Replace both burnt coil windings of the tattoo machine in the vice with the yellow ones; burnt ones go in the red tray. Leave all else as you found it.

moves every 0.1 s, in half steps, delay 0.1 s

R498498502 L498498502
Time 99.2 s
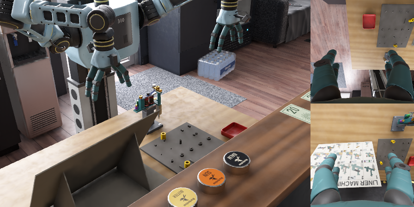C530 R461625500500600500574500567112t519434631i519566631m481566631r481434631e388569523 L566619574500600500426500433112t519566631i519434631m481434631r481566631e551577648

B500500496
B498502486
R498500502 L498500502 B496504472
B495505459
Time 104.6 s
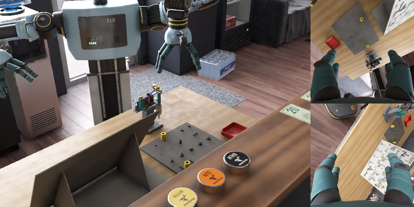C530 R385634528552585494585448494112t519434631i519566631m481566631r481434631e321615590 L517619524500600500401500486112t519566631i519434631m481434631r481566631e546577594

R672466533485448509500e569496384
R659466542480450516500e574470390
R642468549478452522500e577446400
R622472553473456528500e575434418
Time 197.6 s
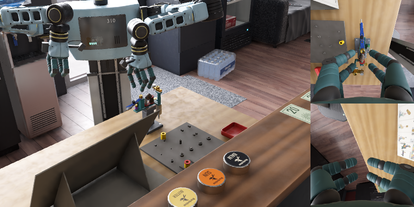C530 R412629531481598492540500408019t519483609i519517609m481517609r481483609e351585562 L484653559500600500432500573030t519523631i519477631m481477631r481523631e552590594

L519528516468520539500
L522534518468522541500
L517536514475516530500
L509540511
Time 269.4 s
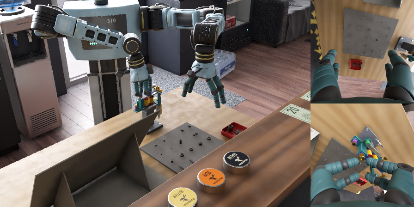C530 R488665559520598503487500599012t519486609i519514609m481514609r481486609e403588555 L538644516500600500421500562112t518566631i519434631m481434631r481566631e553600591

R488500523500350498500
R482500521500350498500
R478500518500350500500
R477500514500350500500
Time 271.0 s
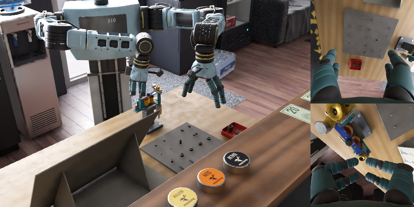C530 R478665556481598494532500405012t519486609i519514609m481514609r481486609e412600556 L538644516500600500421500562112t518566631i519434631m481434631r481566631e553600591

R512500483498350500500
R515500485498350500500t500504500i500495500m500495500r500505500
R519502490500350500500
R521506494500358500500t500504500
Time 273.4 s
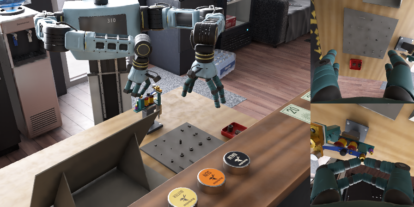C530 R479665561486598513434500425004t519490608i519510608m481506607r481494607e410602555 L538644516500600500421500562112t518566631i519434631m481434631r481566631e553600591

R519506514502654502500
R519506510504654502500
R522506504504654500500
R520506500504654500500
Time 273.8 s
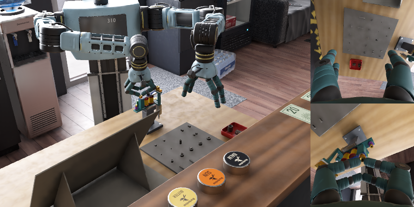C530 R483665563500598520400501499004t519490608i519510608m481506607r481494607e406601553 L538644516500600500421500562112t518566631i519434631m481434631r481566631e553600591

R519506494502652500500
R517506489504652500500e482466500
R513506485504654500500e488462503
R510506481504654498500e493456507
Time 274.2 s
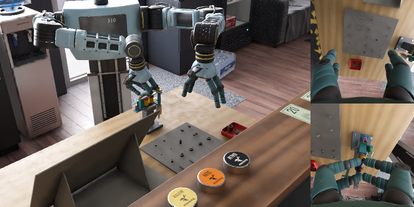C530 R487665561515598513432501573004t519490608i519510608m481506607r481494607e403596553 L538644516500600500421500562112t518566631i519434631m481434631r481566631e553600591

R506506478502654498500
R500506478502652498500
R496506478502652498500
R490506477502652498500
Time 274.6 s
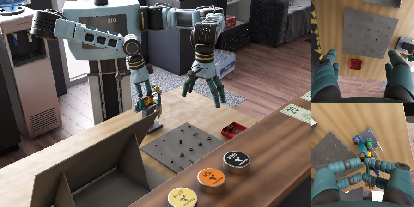C530 R488665558520598500498501600004t519490608i519510608m481506607r481494607e403590554 L538644516500600500421500562112t518566631i519434631m481434631r481566631e553600591

R486506481500654500500
R481506482500654500500
R481504486500630500500t500502499i500496499m500498499r500502499
R485498493498584498500t500499500i500500499m500501500r500500499
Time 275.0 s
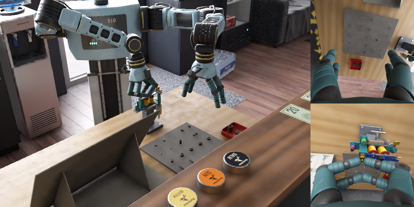C530 R486666553512598484578500562004t519490608i519510608m481506607r481494607e409580560 L538644516500600500421500562112t518566631i519434631m481434631r481566631e553600591

R494496501498518498500t500498500i500502500m500502500r500498500
R503496508498446498500t500495500i500505500m500504500r500496500
R509496515500394500500t500496500i500504500m500505500r500495500
R510498519500366500500i500502501m500506501r500494501
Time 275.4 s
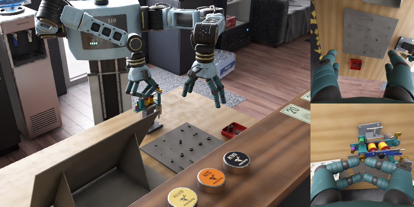C530 R486665554514598485571500570011t519486608i519514608m481509608r481491608e408581560 L538644516500600500421500562112t518566631i519434631m481434631r481566631e553600591

R508498521500356500500t500499501
R506500525500352498500i500500501m500503501
R502500526500350498500r500498501
R496500528500350498500
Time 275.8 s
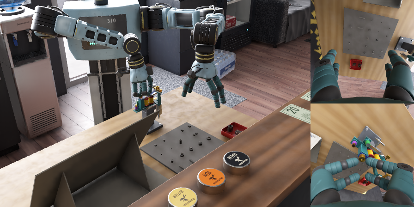C530 R488665558520598501498500600013t519485609i519514609m481514609r481486608e403589555 L538644516500600500421500562112t518566631i519434631m481434631r481566631e553600591

R490500525500350498500
R484500523500350500500
R480500518500350500500
R478500516500350500500
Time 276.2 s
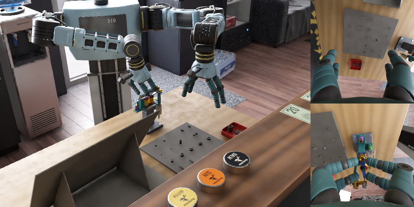C530 R486665561515598514432500573013t519485609i519514609m481514609r481486609e402596553 L538644516500600500421500562112t518566631i519434631m481434631r481566631e553600591

R475498512500350498500
R473498508500350498500
R474500502500348500500
R474500498500350500500
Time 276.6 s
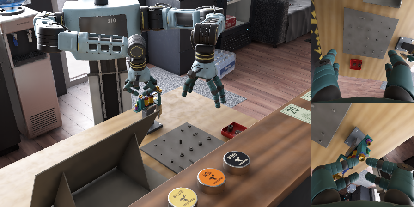C530 R482665563498598520401500488013t519485609i519514609m481514609r481486609e407602553 L538644516500600500421500562112t518566631i519434631m481434631r481566631e553600591

R476500494500350500500
R477498488500350500500
R481498482500350500500
R484498478500350502500e519492510
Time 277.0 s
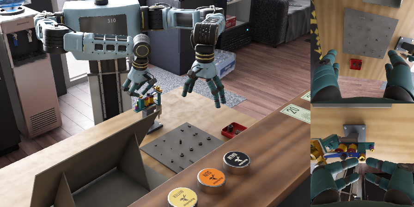C530 R478665561484598512442500418013t519485609i519514609m481514609r481486609e411603555 L538644516500600500421500562112t518566631i519434631m481434631r481566631e553600591

R490500479500350502500e515486509
R496500478500350500500
R500498478500350500500
R506498478500350500500
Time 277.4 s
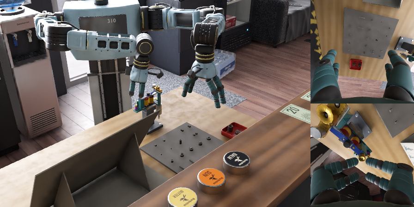C530 R477665557480598496522501402013t519485609i519514609m481514609r481486609e412601556 L538644516500600500421500562112t518566631i519434631m481434631r481566631e553600591

R510498481498350500500
R514500483498350500500
R517502487498350500500t500505500i500495500m500495500r500505500
R521506492500350500500
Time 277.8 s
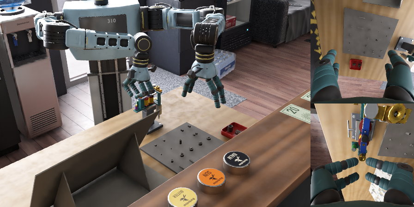C530 R480665553490598482587500451011t519486609i519514609m481513609r481486609e410599555 L538644516500600500421500562112t518566631i519434631m481434631r481566631e553600591

R518508498500374500500t500505500i500495500r500505500
R510506499500418500500t500501500i500501500m500495500r500505500
Ri500501500m500495500r500505500
R500506502t500499500r500505500
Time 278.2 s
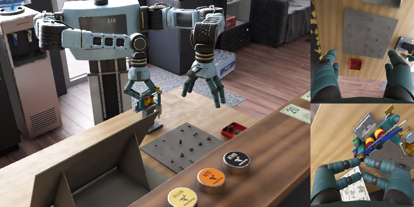C530 R483666552501598480600500504006t519490609i519512609m481507609r481492609e407600553 L538644516500600500421500562112t518566631i519434631m481434631r481566631e553600591

Rt500501499i500498499m500500499r500501499
Rt500503499i500495498m500498497r500502497
R496502502500510500500
R490502503500548500500i500496499
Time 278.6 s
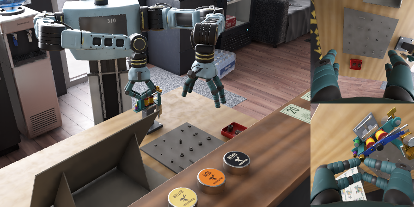C530 R483666552501598480600500505005t519490608i519511608m481507608r481494608e407600553 L538644516500600500421500562112t518566631i519434631m481434631r481566631e553600591

R481504506500594500500t500502499
R477504510500628500500
R477504514500644502500
R478504518498650502500
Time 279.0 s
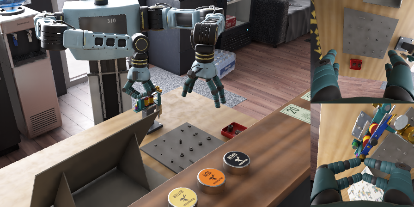C530 R480666553490598483587500450004t519490608i519511608m481507607r481494608e410600555 L538644516500600500421500562112t518566631i519434631m481434631r481566631e553600591

R480504522498652502500t500503499i500496498m500497498r500503498
R486504525498654502500
R490504527500654502500t500504498i500494497m500496497r500504497
R496504528500654502500
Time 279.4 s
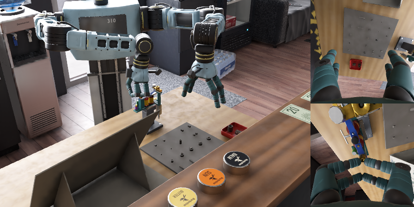C530 R477666557480598496521500402004t519491608i519511608m481506607r481494608e412602555 L538644516500600500421500562112t518566631i519434631m481434631r481566631e553600591

R500504526500652502500
R506504525500652502500
R510504523502652502500
R512504521502654500500
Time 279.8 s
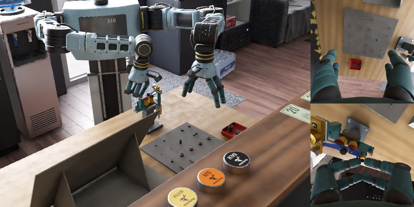C530 R478666561484598511442500418004t519491608i519511608m481506607r481494607e411603555 L538644516500600500421500562112t518566631i519434631m481434631r481566631e553600591

R517502518502654500500e477500490
R519502512502654500500e473494490
R519502508502654502500e475488492
R520502502502654500500e475486492
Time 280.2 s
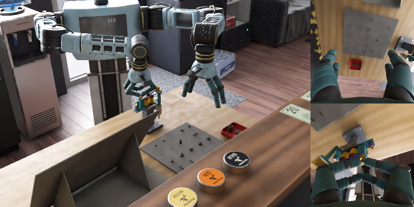C530 R482666563498598520401500488004t519490608i519511608m481506607r481494607e407602553 L538644516500600500421500562112t518566631i519434631m481434631r481566631e553600591

R520502498502654500500e474482494
R519502492502654498500e476476496
R515502487502652498500e482472498
R511502485502652498500e488464503
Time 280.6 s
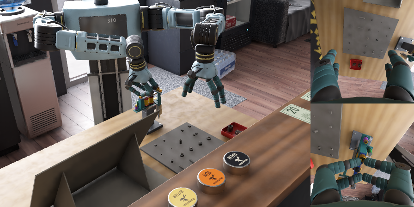C530 R486666562514598514425501566004t519490608i519511608m481506607r481494607e403598552 L538644516500600500421500562112t518566631i519434631m481434631r481566631e553600591

R508502481504654498500e495456508
R504502480502654498500e505452512
R498502478502654498500e513450517
R492504479502652498500
